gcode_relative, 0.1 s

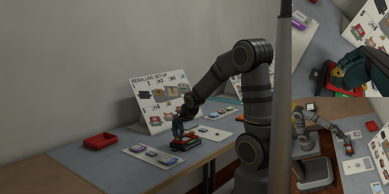R 450 -112 51, 0 0 -100, 93 -36 0, 17, tips 13 24 104, 17 55 105, 3 54 105. Base. Camera -260 732 487, 71 -67 -23, -69 -72 -5

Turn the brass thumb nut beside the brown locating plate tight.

G91 G1 X-0.1 Y0.3 Z0.0 A0.0 B0.0 C-3.4 S2.8
